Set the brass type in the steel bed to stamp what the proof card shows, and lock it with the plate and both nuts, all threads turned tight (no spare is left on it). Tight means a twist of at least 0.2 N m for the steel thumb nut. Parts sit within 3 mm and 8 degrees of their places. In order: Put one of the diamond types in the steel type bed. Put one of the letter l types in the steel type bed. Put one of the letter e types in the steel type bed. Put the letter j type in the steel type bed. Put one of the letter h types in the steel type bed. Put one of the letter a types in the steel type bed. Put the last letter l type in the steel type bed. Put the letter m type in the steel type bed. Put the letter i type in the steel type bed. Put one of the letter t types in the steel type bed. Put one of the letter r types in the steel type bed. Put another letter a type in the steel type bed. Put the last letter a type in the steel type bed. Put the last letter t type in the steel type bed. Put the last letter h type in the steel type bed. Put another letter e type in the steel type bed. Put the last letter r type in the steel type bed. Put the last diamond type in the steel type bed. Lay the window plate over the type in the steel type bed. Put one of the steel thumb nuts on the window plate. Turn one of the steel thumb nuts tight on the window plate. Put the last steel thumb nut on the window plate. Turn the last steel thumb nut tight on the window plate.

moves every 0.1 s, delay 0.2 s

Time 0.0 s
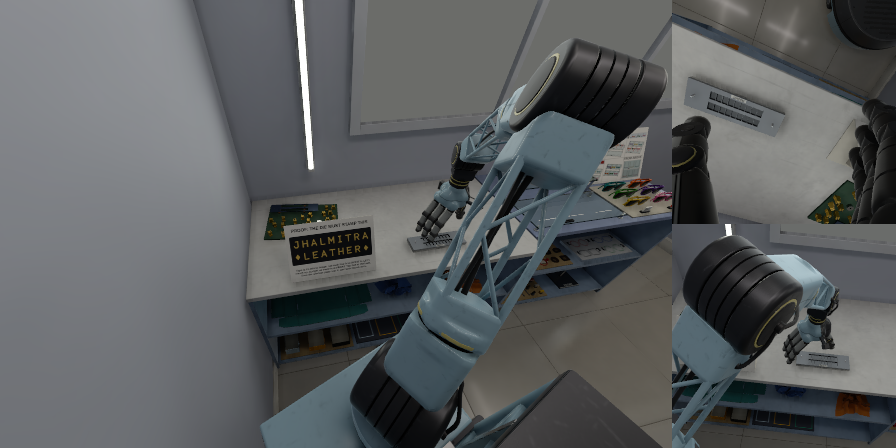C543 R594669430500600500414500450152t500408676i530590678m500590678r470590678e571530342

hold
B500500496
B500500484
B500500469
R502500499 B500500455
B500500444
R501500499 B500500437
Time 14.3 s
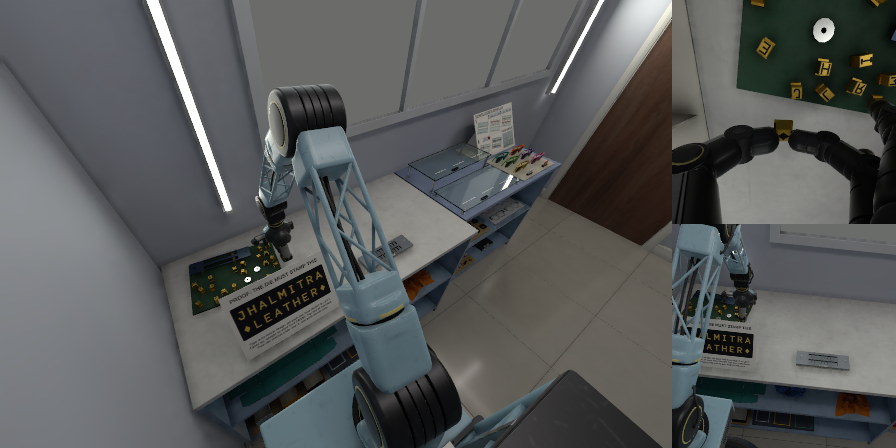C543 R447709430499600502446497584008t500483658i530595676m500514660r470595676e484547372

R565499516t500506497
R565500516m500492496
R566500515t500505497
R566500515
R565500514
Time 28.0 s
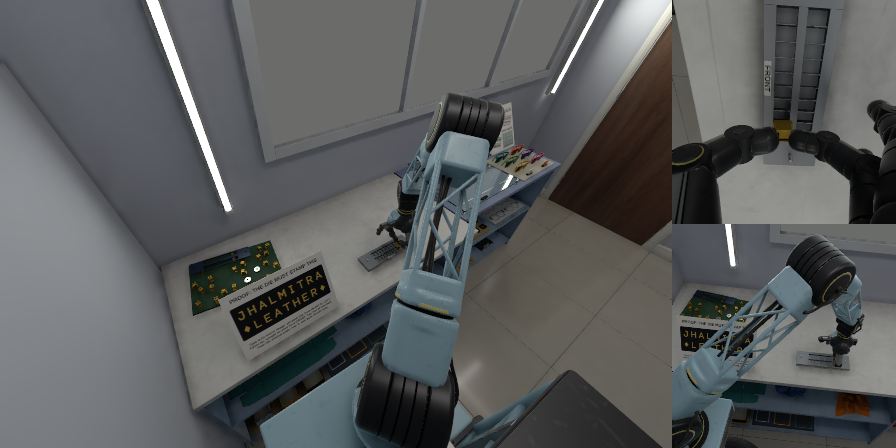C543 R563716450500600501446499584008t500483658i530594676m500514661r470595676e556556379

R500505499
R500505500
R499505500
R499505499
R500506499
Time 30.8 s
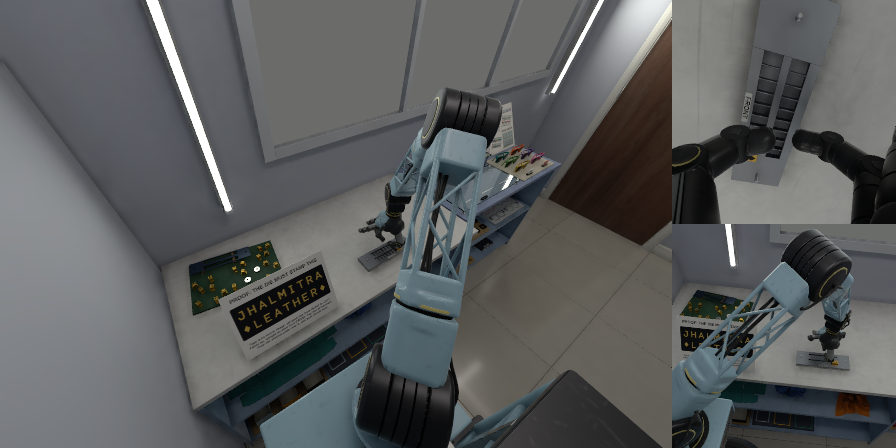C543 R542715449498600504422496563015t500480658i530620662m500518661r470624657e548553379

R429500494500468499500i500505496
R429500493499468499500i500505496
R429500491499468500500
R430499490500468500500e478507507
R430499489500467500500e477508507
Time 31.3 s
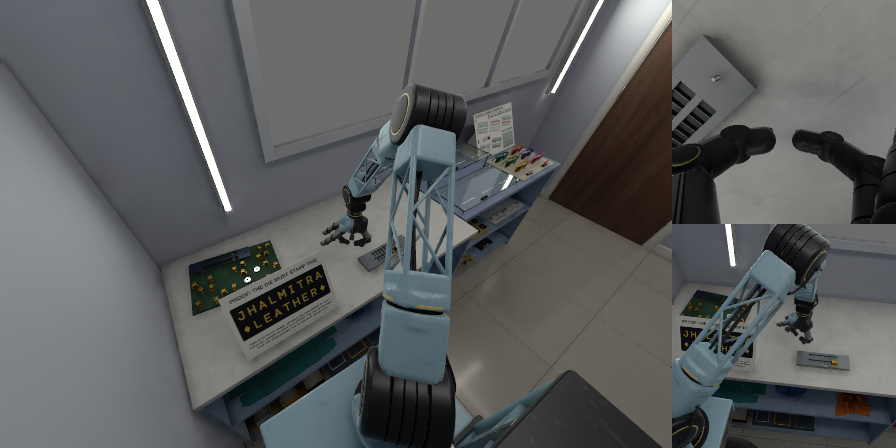C543 R504715446498600501400498507015t500480658i530623659m500518661r470624657e533554383

R430500487500467500500
R430500486500466500500
R431500484500466500500
R431500482500466500500
R432500480500466500500
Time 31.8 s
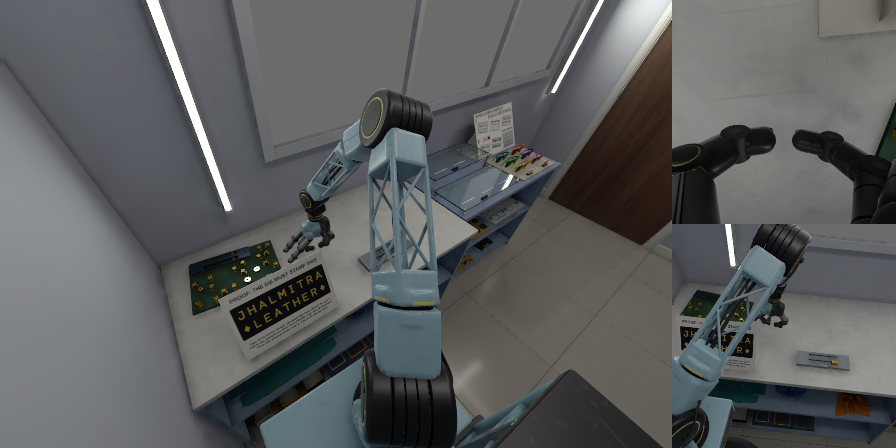C543 R471714440498600500412498453015t500480658i530625657m500518661r470624657e522557386

R432499478500465500500
R433500475501465501500
R434500474501465501500e470516505
R436500471500465500500e469518505
R437500469501465500500e467518503
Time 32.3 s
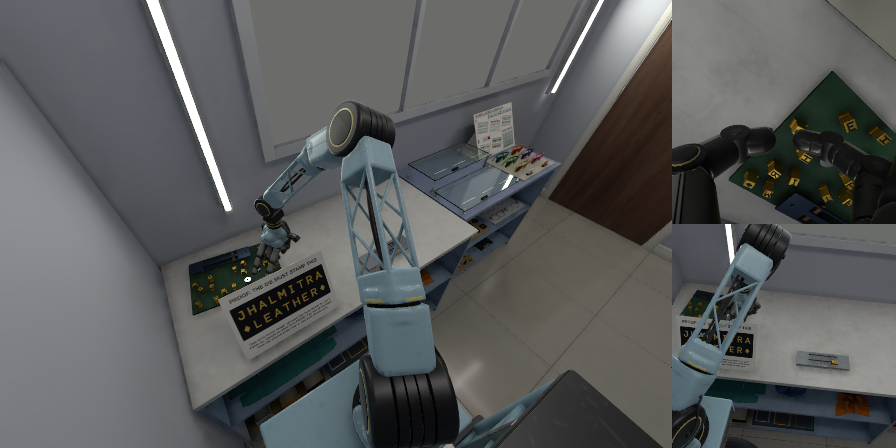C543 R430714428499600499466498406015t500480658i530625657m500518661r470624657e502566390

R438500465501464500500e465517500
R439500463501464501500
R441500460500464501500
R443500457500464500500
R446499455501464500500
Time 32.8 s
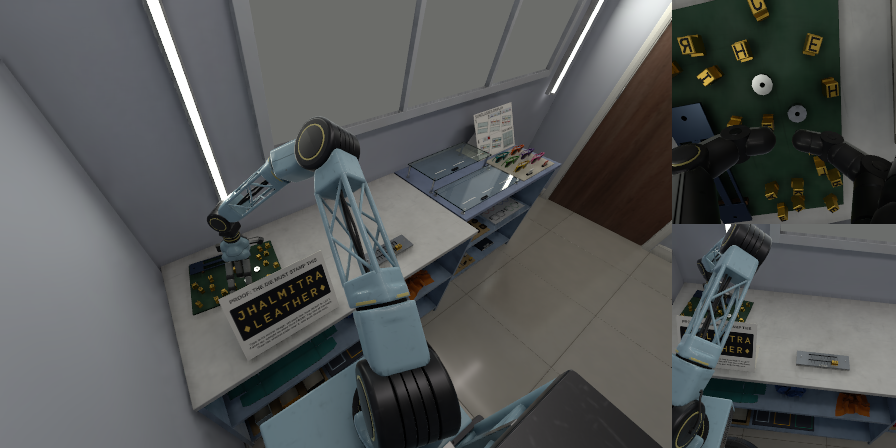C543 R397714411500600499532499405015t500480658i530625657m500518661r470624657e483575390

R449500454501465501500e465516492
R457504457501470501500e470517493
R466509464500476501500
R479509476500484501500
R490507488500492501500
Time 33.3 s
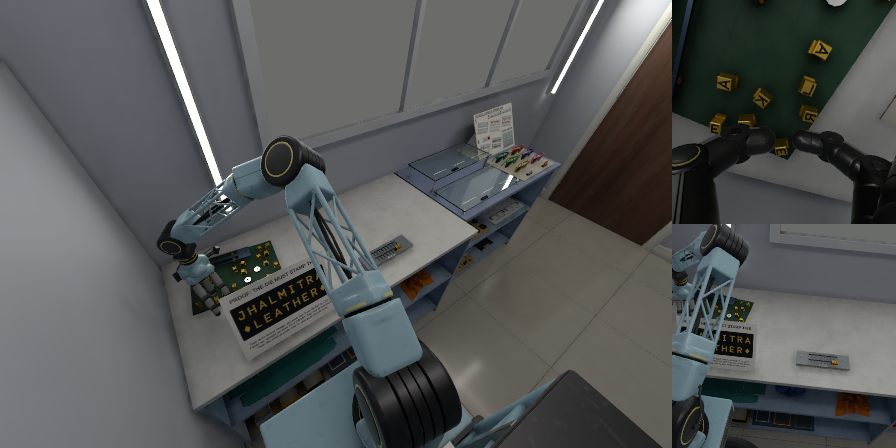C543 R370715388501600500582499443015t500480658i530625657m500518661r470624657e465585386

R497503496
R499501499
hold
hold
hold
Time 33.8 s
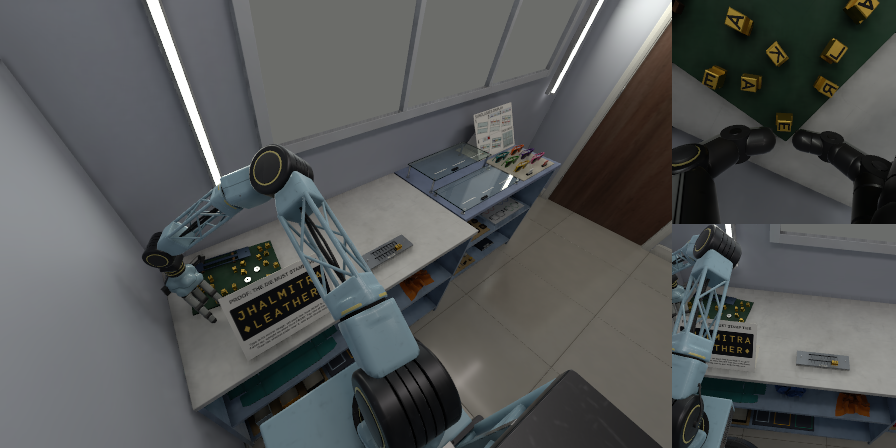C543 R365718383500600500588500452015t500480658i530625657m500518661r470624657e462586386

hold
R501500500
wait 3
R501507499
R501513498500499500500
R501514499
R500510500
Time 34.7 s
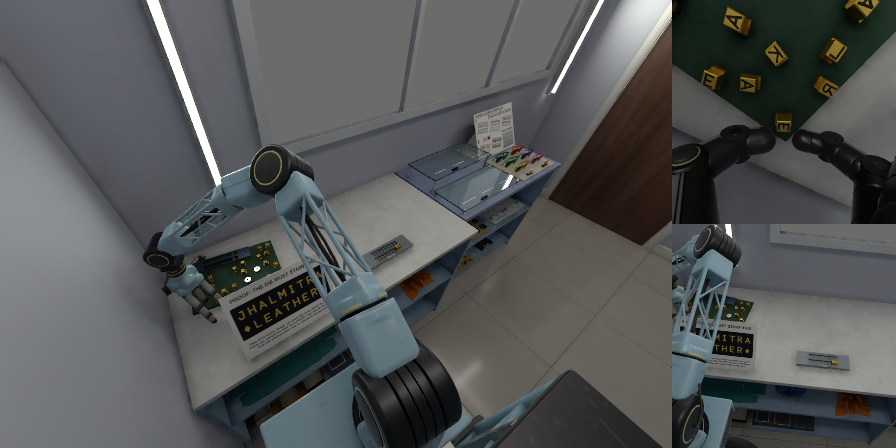C543 R366720383500600500588500452015t500480658i530625657m500518661r470624657e462588386

R500505500
R500503500t500502500m500497499
Rt500505500m500495499
Rt500504498i500499501m500493496r500498502
Rt500502499i500497503m500496498r500495504
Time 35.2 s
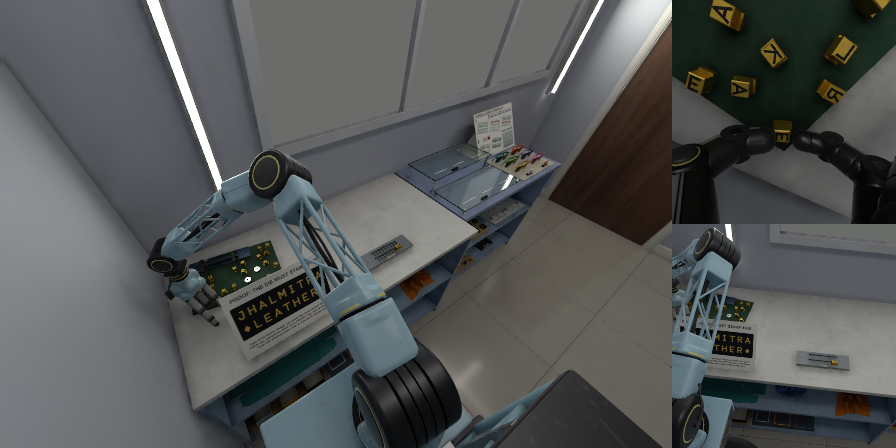C543 R366724382500600500588500453015t500480658i530625657m500518661r470624657e461590386

Rt500502498m500496498r500494505
Rt500503499i500497503r500495504
R500499500i500497502m500496498r500496504
R500494500t500504498i500497502m500495498r500496503
R500488500t500505498i500498501m500493498r500495503
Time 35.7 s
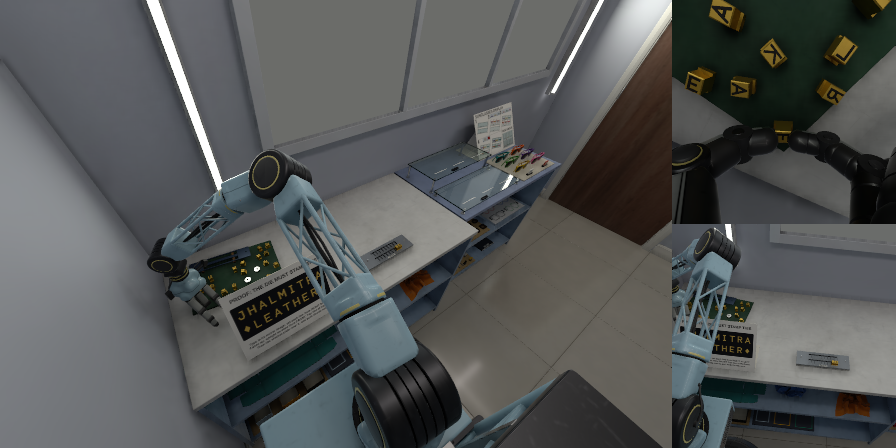C543 R366724382500600500588500453009t500482657i530622660m500514659r470619661e461589386

R500481500t500505497i500501499m500493497r500498501
R501477501500501500500t500506497m500491496r500497502
R505481508500508500500t500507497i500503498m500490495r500496503
R510487517500517500500i500502498m500489495r500494504e511490502
R519491531500531499500t500508496i500501499m500488494r500493504e516490504
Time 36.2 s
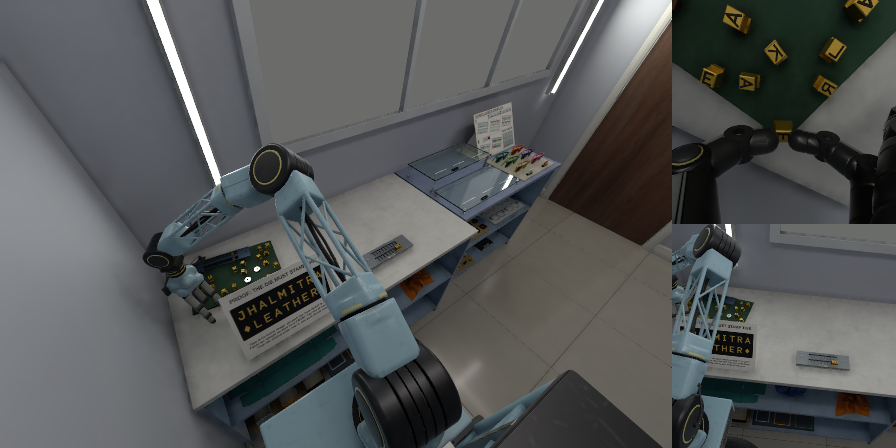C543 R366717382500600500588500452008t500483658i530613667m500514660r470614665e463585385

R527493541499544499500i500498501m500487493r500493504
R532495546499550500500t500509495i500493505r500492505
R535498545500552500500t500508496i500492505m500489494r500493504
R537500543500552500500t500507496i500492505m500490495r500492504
R538500540500552500500t500506496i500494503m500491495r500494503
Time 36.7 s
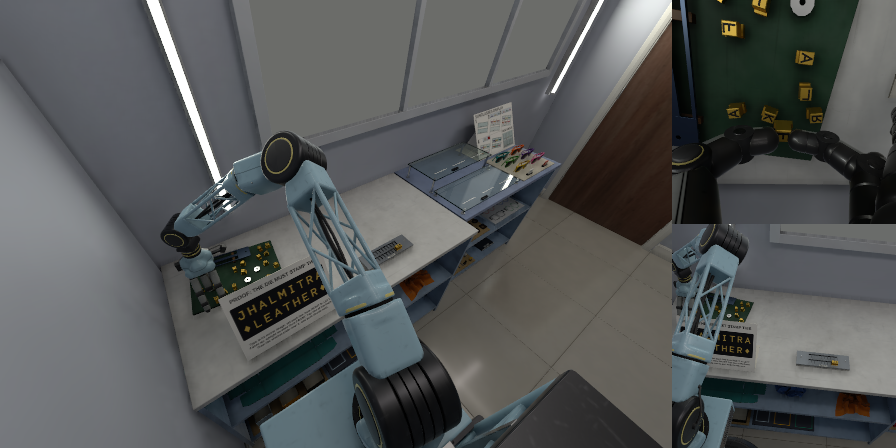C543 R379712402500600499533500406008t500483658i530611668m500514660r470603672e473576386

R540500538500552499500t500506497i500494503m500492496r500495502
R541500535500552499500t500505497i500494503e515486499
R542499533501553500500i500494503m500493496r500498501
R545499531500553500500i500494503m500493497
R546499528500552500500
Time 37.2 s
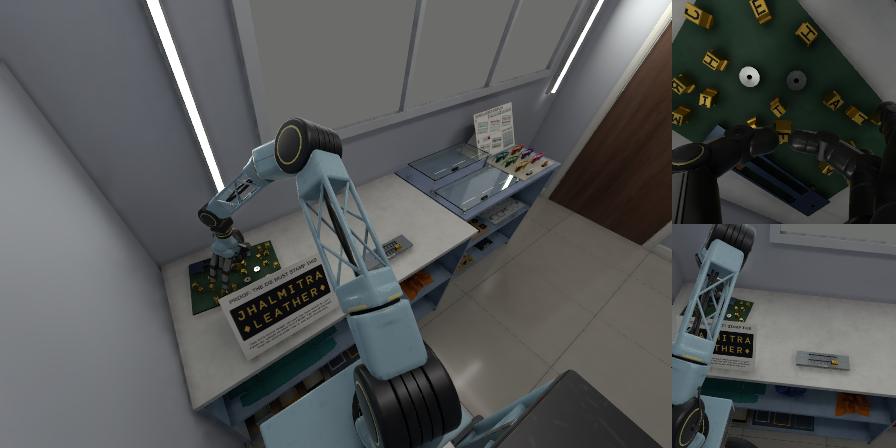C543 R400712422500600500440500420008t500483658i530600674m500514660r470595676e481568386

R547500526500552499500i500497501
R548500525500552499500
R549500523500552500500t500504498m500494497
R551500521500552500500i500501499r500501499
R553500518500553500500i500503499r500503499
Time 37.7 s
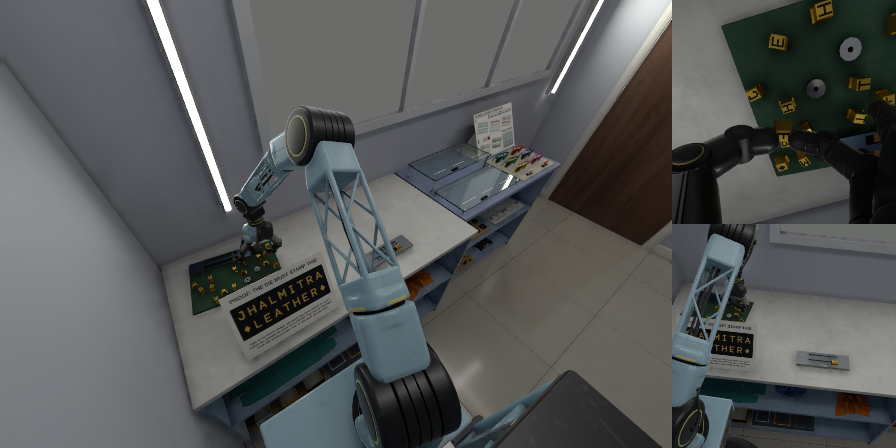C543 R423712435500600500400500497008t500483658i530595676m500514661r470595676e486562383

R554499517500553500500
R555500515500552499500i500503499r500504499
R556500514500552499500i500502499r500502499
R556500511500552500500i500503499m500495497r500502499e512493498
R558499510500552500500i500503498r500502499
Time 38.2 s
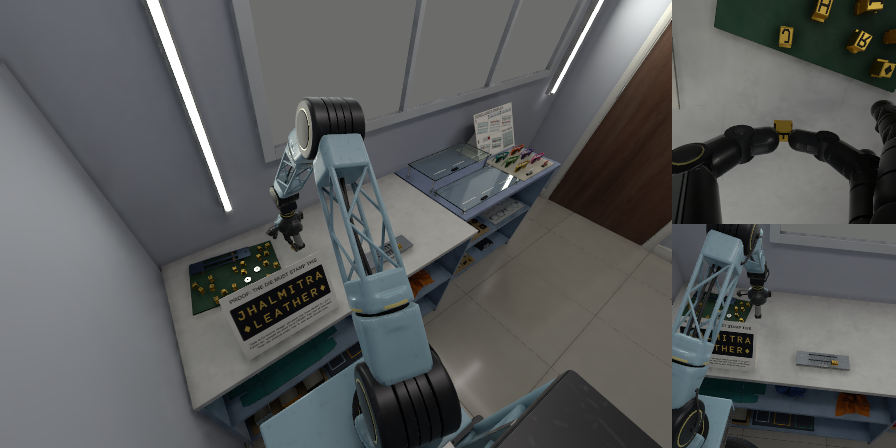C543 R454712446500600500452500588008t500483658i530598675m500514661r470599675e491555380

R560500508500552499500
R560500507500552499500
R560500506500552500500
R563500504500552500500
R563500502500552499500i500499501m500494497r500499500
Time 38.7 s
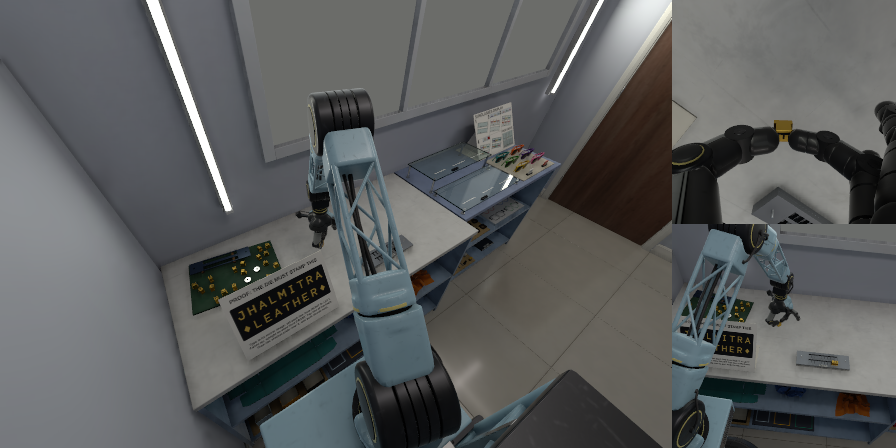C543 R486712450500600500547500588008t500483658i530601673m500515661r470601674e497552380

R563499501500553499500
R564500500500553499500
R567501499500552499500
R566500498500552499500
R566500496501552499500
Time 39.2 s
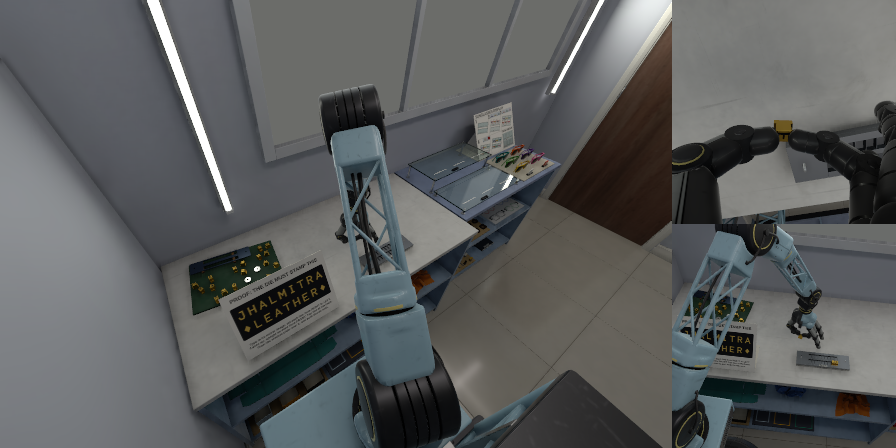C543 R517712450500600500598500518008t500483658i530600674m500514661r470600674e501553381

R566502496501550499500
R559505495500544500500
R548507496500536500500e516512510
R531507497500524499500
R515506498500512499500
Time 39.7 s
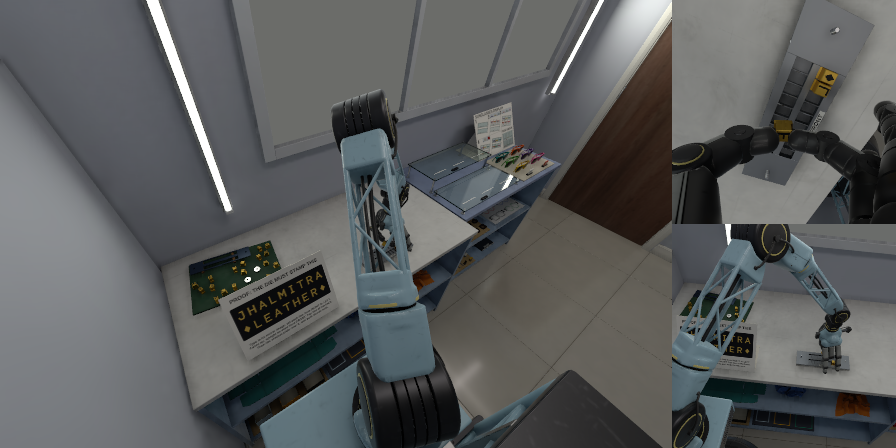C543 R551713448500600500573500431008t500483658i530600674m500514661r470600674e509557386

R504503500
hold
R500499500500500499500
hold
R500500500500500500500
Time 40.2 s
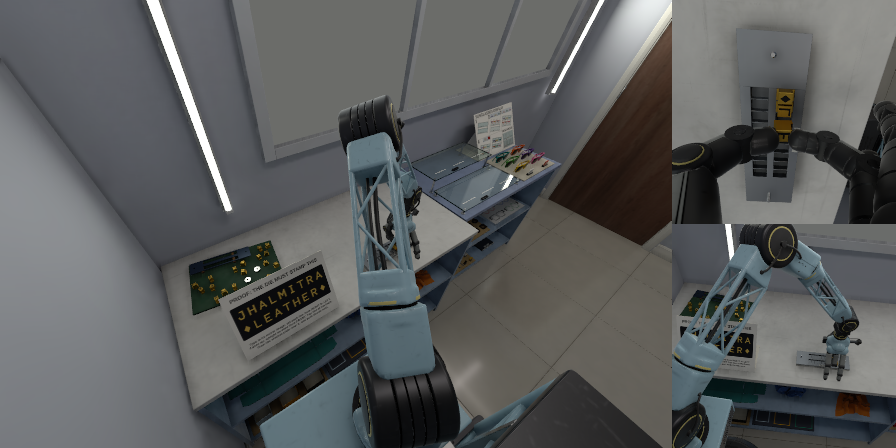C543 R560716447500600500555500416008t500483658i530600674m500514661r470600674e512561388

hold
hold
R499502500498500499500
R500504500496501499500
R500506501497501499500
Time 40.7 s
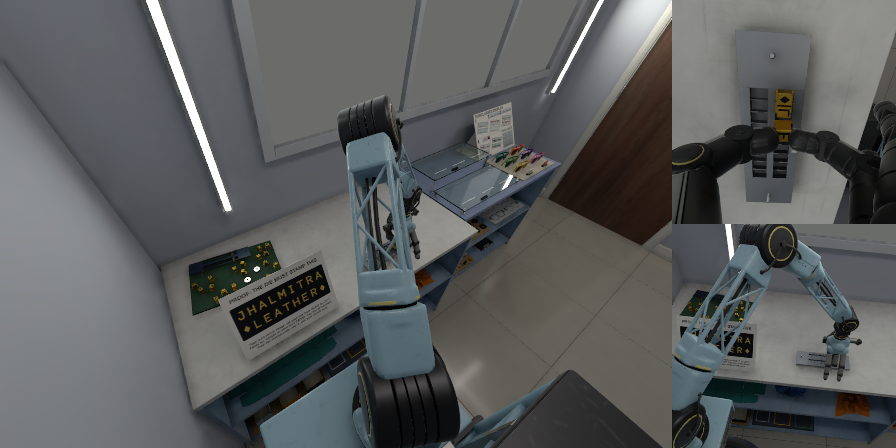C543 R560716447500600500554500416008t500483658i530600674m500514661r470600674e511561388

R500506501
R499505500
R499506500
R500506500
R500505499
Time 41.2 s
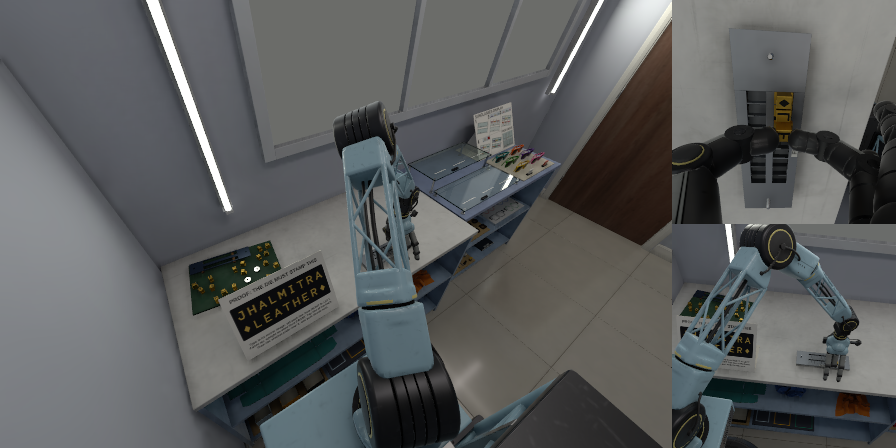C543 R561718448502600496553496416008t500483658i530600674m500514661r470600674e509565390

R500505500
R500505500
R500503500
hold
Ri500499500r500499501
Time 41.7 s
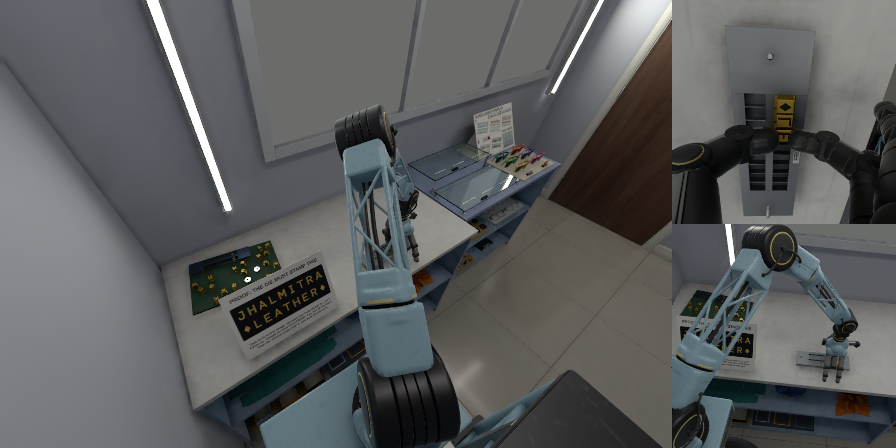C543 R560722447502600496553496416008t500483658i530600674m500515661r470600674e510567392

hold
Rt500503498m500495497
R500500500t500501499i500501500m500498499r500500499
Rt500499500m500501500r500501499
Rr500501499
Rt500498500m500502500
Rt500498500i500504498m500503500r500505498
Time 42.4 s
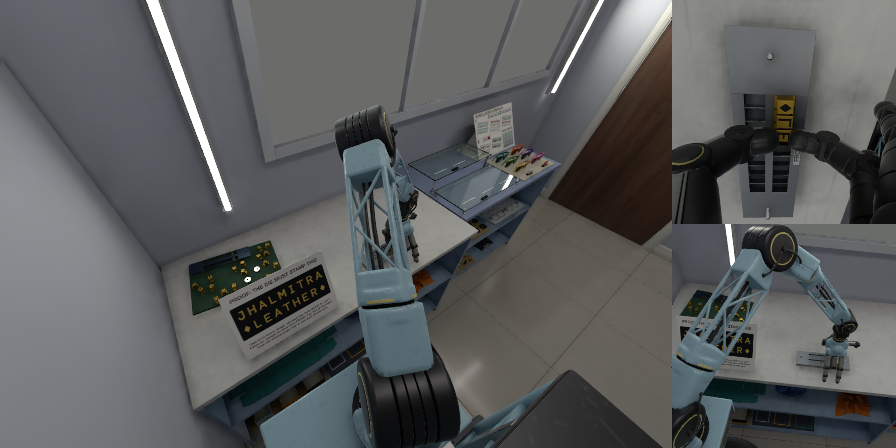C543 R560722447502600496553496416009t500483658i530600674m500515661r470600674e510567392

Rt500497500i500514491r500513492
Ri500516490r500516490
Ri500516489r500516489
Ri500512491r500512491
R500499500i500508493m500500499r500508493
R500494500r500505496
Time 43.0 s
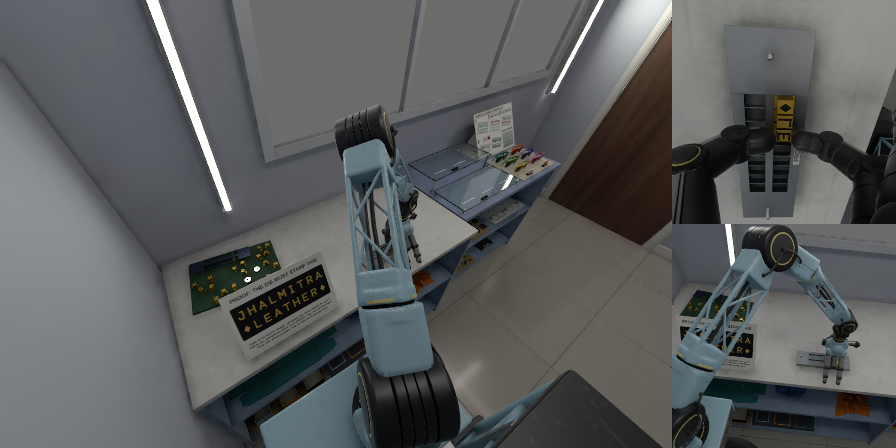C543 R560722447502600496553496416015t500480658i530616664m500518661r470616664e510567392

R499489499500499500500
R490486498500496500500
R478486497500492500500i500501499
R460489494500486500500
R445492491500480500500
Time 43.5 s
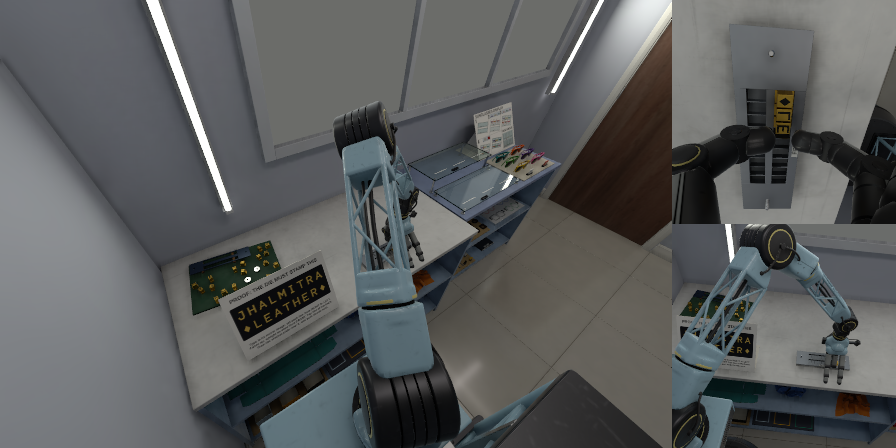C543 R559718447502600496556496417015t500479658i530624657m500518660r470625657e509564390

R437495490500477500500
R434498490500476501500
R434500489500476501500
R434500490500476501500
R433500489500476501500
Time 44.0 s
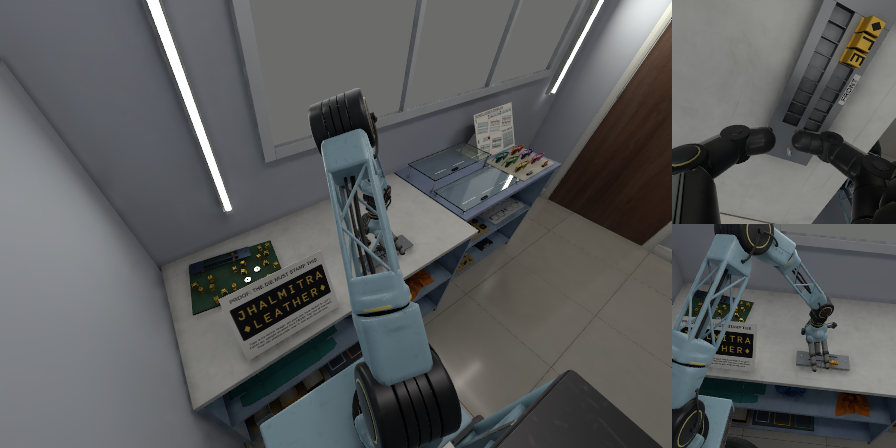C543 R531714443502600498581497442015t500479658i530624657m500518660r470624657e496555382

R434499489500476501500
R434499489500476501500
R434500490500477501500
R434500490500477501500
R434500489500476501500
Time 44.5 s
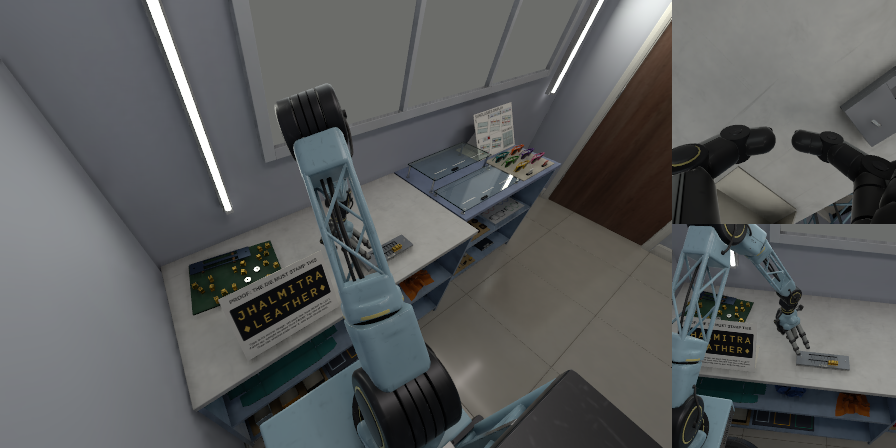C543 R491714437502600499599498488015t500479658i530624657m500518660r470624657e478551372

R435500489500476501500
R435500489500476501500e480502490
R435500490500476501500
R436501490500477501500
R443505491500480501500
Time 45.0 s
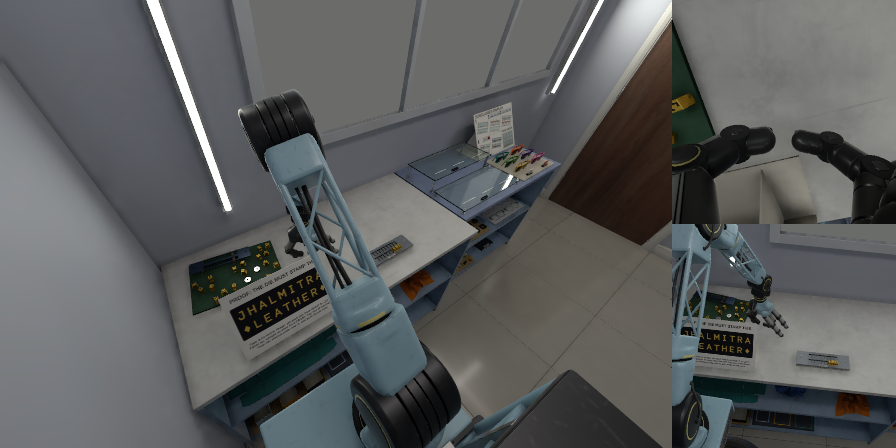C543 R456714432501600500595499533015t500479658i530624657m500518660r470624657e465552366

R454508492500483501500
R471509495500489501500
R486508498500495501500
R495504499
R499501500500500501500
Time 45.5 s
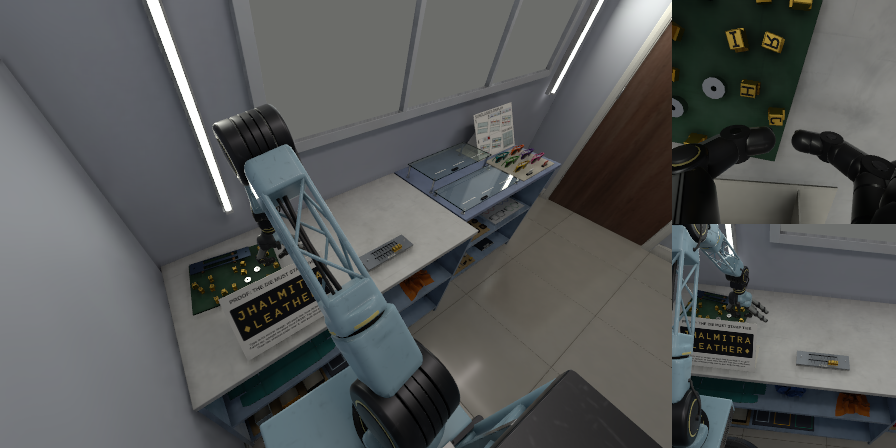C543 R433717429501600500581499559015t500479658i530624657m500518660r470624657e457557364

hold
hold
R500505500
R500510500
R500512500
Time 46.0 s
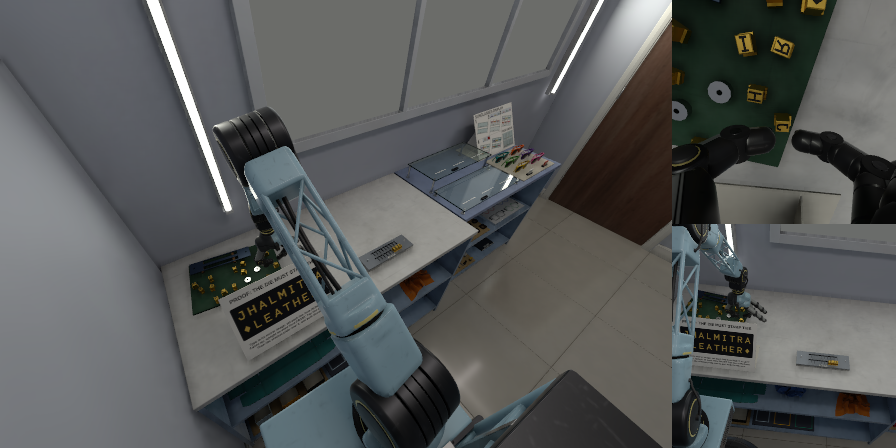C543 R432719429500600500580500560015t500479658i530624657m500518660r470624657e457558365

R501509500
R501505500
R500503500t500502499m500499500
Rt500505499m500496500
Rt500505498i500498502m500494497r500499501
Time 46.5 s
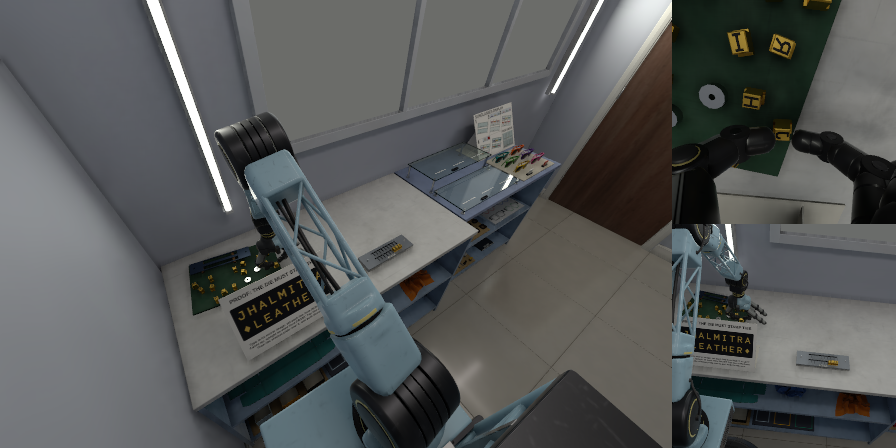C543 R432723429500600500580500560015t500479658i530624657m500518660r470624657e456561366

Rt500501500i500501500m500499500r500500499
Rt500501499i500500501m500497499
Rt500502499i500497503m500496499r500499501
Rm500495498r500499500
R501495500t500504498i500496503m500494498r500499500
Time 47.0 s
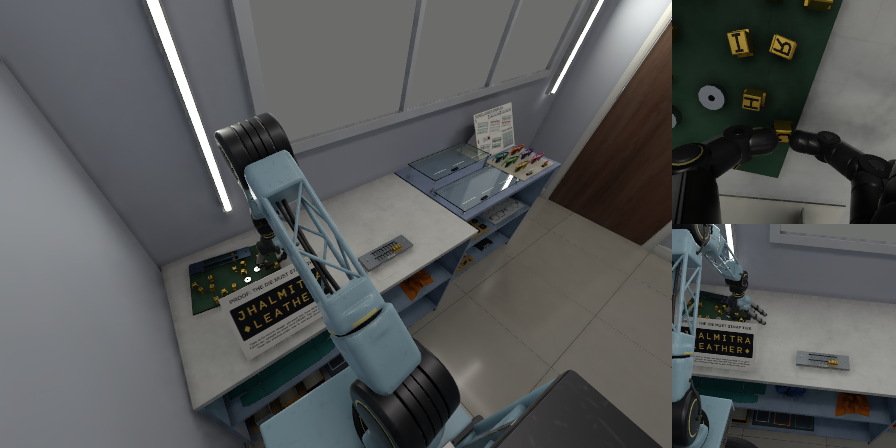C543 R431724429500600500580500560009t500482658i530625657m500515659r470621660e456561367

R500488500i500497502r500498501
R500480500t500505498i500498502m500493497r500494505
R501477500t500506497m500492496r500495504
R510480502500497500500i500501499m500491496r500493505
R522486505499493500500t500507496m500490495r500494504
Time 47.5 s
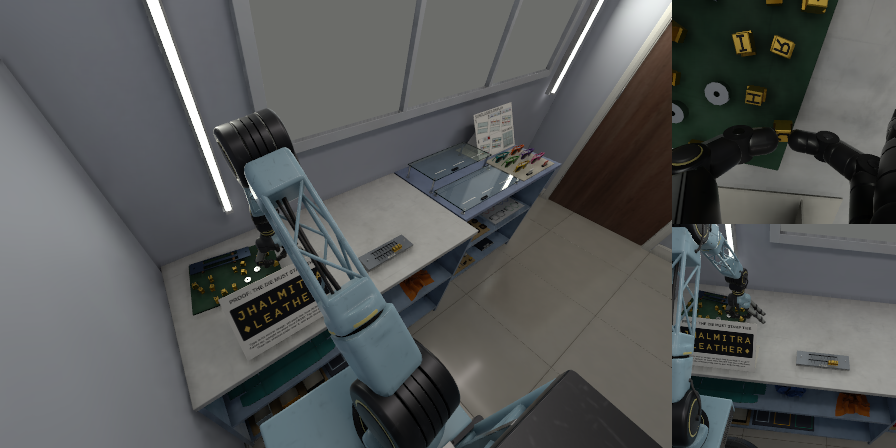C543 R432719429500600500580500560009t500482658i530615665m500514660r470618662e457558365

R541491510499487500500i500498501m500489494r500492505
R556493515500482500500t500508496i500499501m500488494r500492505
R565496516500480500500t500509495i500499501r500492505
R566498516500479500500t500508496i500499500r500492505
R567500517499478500500i500498501m500489494r500492504
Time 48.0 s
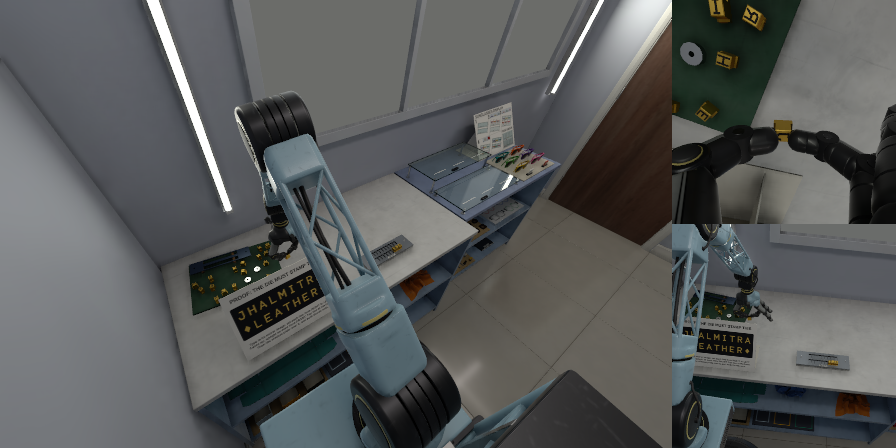C543 R448712432500600500568500574008t500482658i530610669m500514660r470607670e470551367

R567500517499478500500t500506497m500490495
R568500516500479500500i500494503m500491495r500496502e555498516
R567499516500479500500t500505497i500494504m500492496r500497501
R567499516500479500500i500494504
R567500516500479500500i500495503m500493496
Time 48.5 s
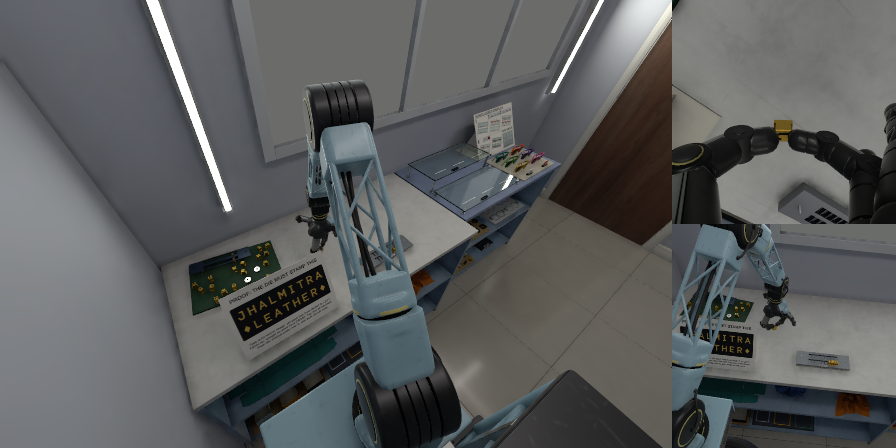C543 R483712441500600500533500594008t500483658i530608670m500514660r470597675e497548376

R567500516500479500500i500499500
R567500516500478500500
R567500516500478500500i500499500
R568500516500479500500i500497502
R567499516500479500500i500496502m500493497
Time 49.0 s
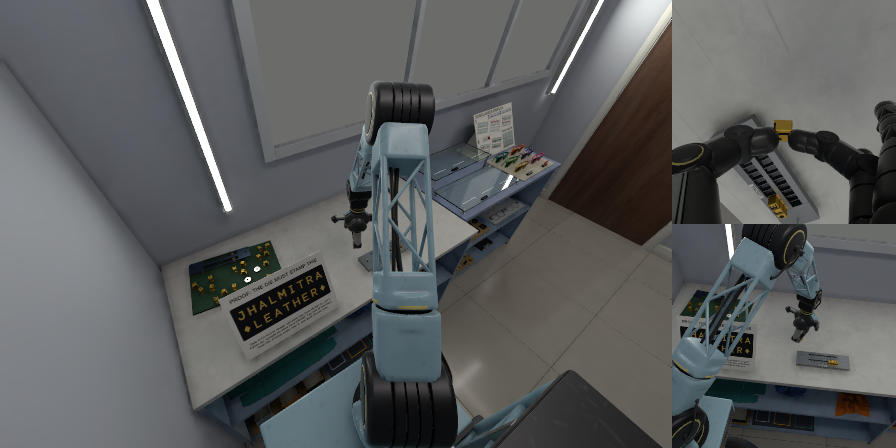C543 R523712449500600500488500599008t500483658i530602673m500514660r470595676e531551381

R565501515501479500500
R558504514501482500500
R548507511500485500500
R530508507500490499500t500504498i500498500m500494497e525514501
R515507503501495499500e513508501
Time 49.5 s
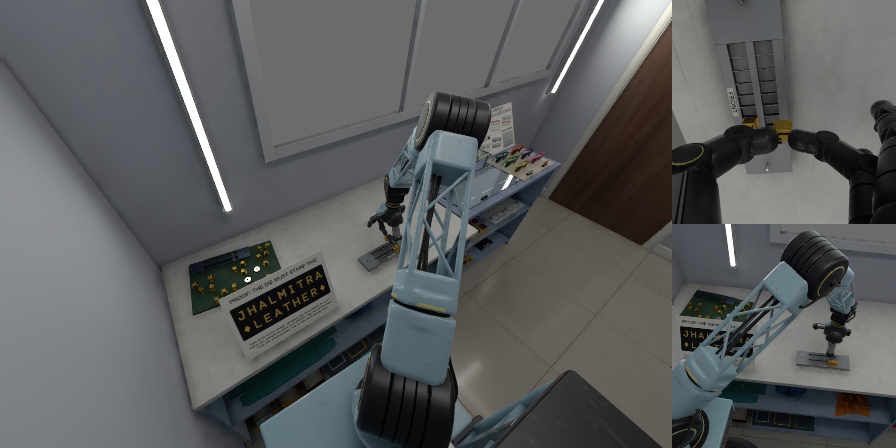C543 R554712457500600500455500589008t500483658i530597675m500514661r470595676e552557381

Ri500499500r500501500
R501500500i500501499r500502499
Ri500502499r500503499
Ri500503499m500495497
Rr500503499
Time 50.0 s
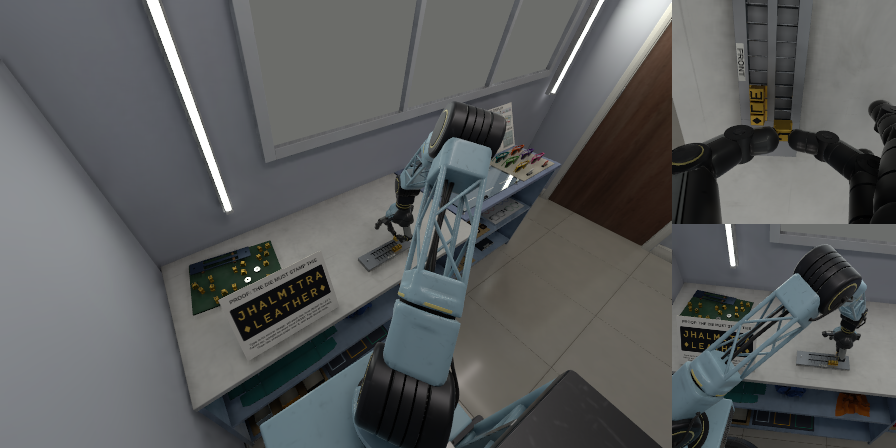C543 R563715458500600500446500584008t500483658i530596676m500514661r470596676e559561381

hold
R499500500i500501499
hold
hold
Ri500500501m500494497r500499500
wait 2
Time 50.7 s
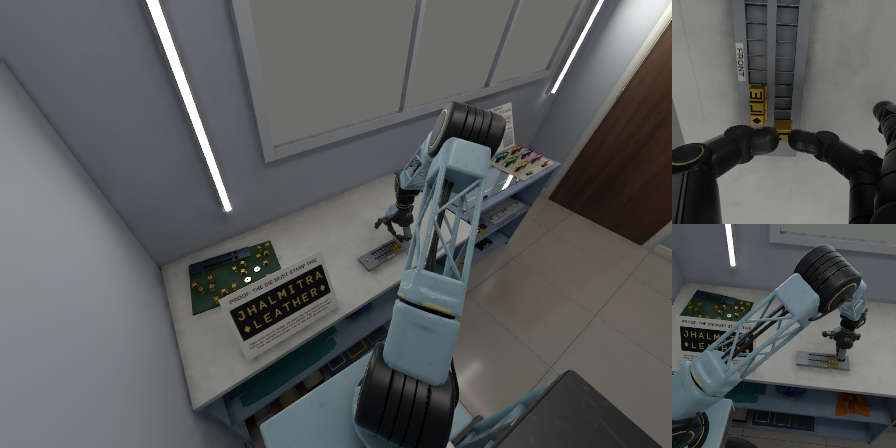C543 R562715458500600500446500584008t500483658i530599674m500514661r470600674e559561381

R500501499
R499503499501499501500
R499505499502500501500
R500505498503500501500
R500505499
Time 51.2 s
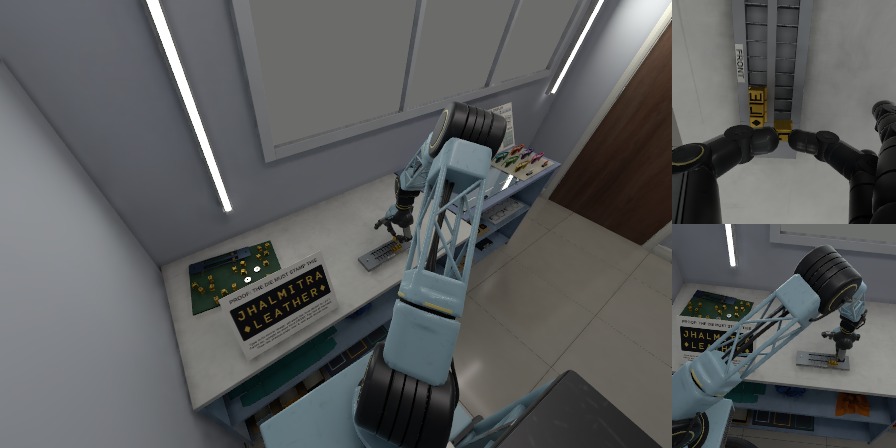C543 R562716458499600501446499584008t500483658i530599675m500514661r470598674e560561381

R500505499i500501499
R499506500
R499506500
R500505500i500499500
R501505500
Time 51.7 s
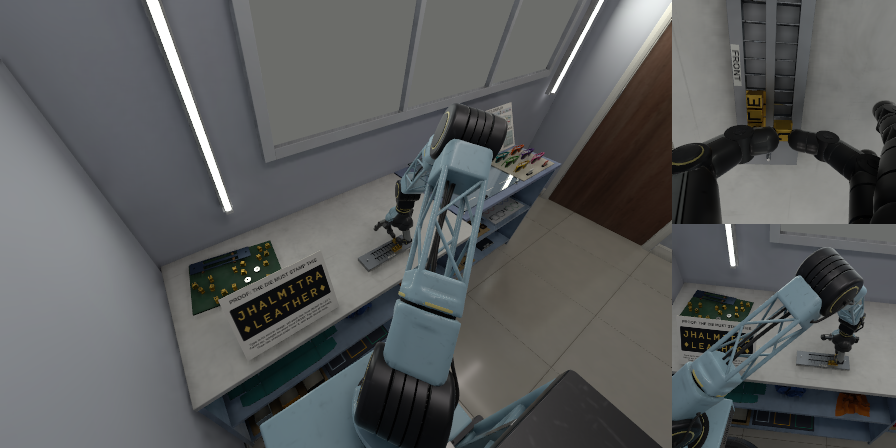C543 R562719458499600503446497584008t500483658i530599674m500514661r470598674e561562381

R500505500
R500503500
hold
hold
hold
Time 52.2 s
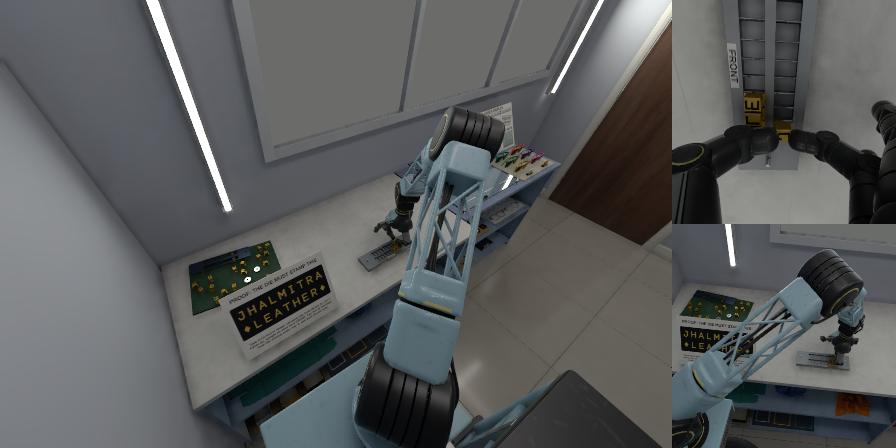C543 R562722458499600503446497584008t500483658i530598675m500514661r470598674e561564383

Rt500503498i500499500m500495497r500499501
Rt500501499m500498499r500499500
Rt500499500i500501500m500501500r500500499
Ri500501500r500501500
Rt500498500m500501500r500501500
Rm500502500
Rt500496500m500503500
Rm500503500
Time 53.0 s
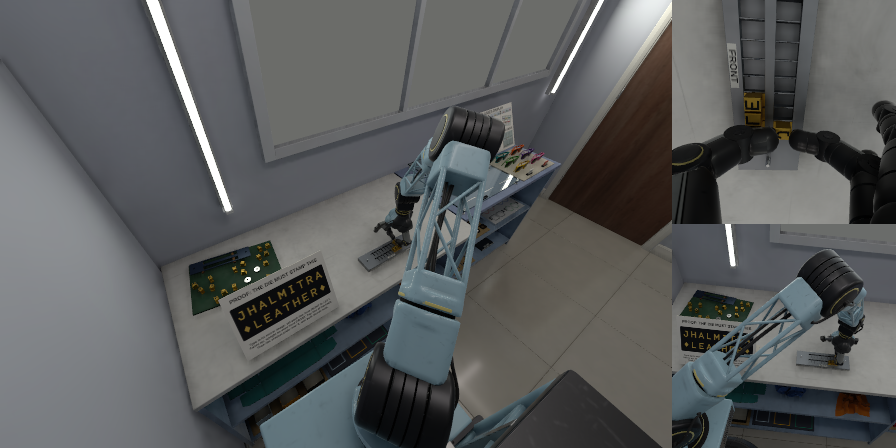C543 R562722458499600503446497584010t500482658i530598675m500515661r470599674e561564383

Rt500496501
Rt500496501
hold
R500496499
R499490499
R491486498500503500500t500500501i500506497r500506497
